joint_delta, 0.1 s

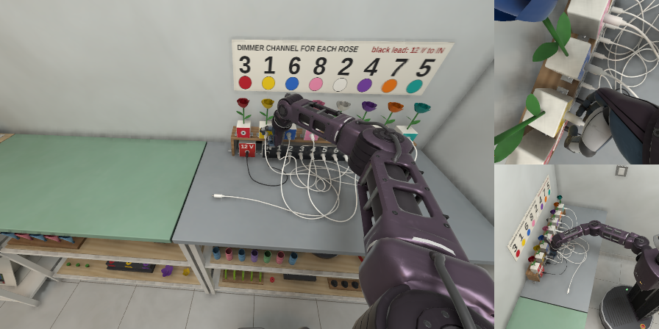R joints 84 50 -86 63 85 -63 149, 659 -333 121, 72 46 -52, -27 -51 -82, 9, tips 14 24 90, 14 55 92, 6 36 61, -8 34 54, -18 33 49. Torso joints 637. Base. Camera 128 -36 544, 67 -29 -68, -39 -92 0

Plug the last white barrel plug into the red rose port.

R501507500512498498505501t500500500i500500500m500500500r500500501l500500500 B500500500
